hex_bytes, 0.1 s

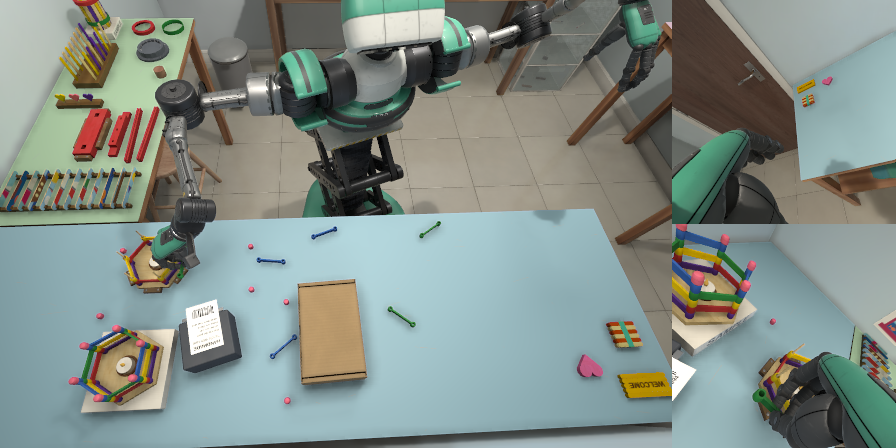R -377 797 324, 2 100 0, -98 2 -20, 0, tips 18 41 124, 22 56 123, 3 52 122, -12 51 118, -27 66 110. L 647 512 701, 0 100 -1, -37 1 93, 96, tips 15 12 123, 21 -106 124, 4 -106 125, -13 -107 122, -28 -104 102. Base. Camera 912, 1 88 48, 100 -1 0

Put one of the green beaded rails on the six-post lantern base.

7779037A77F18108E6FFF800800800800800800800800800800800800800800800800800800800800800000800800800800800800800800800800800800800800800800800800
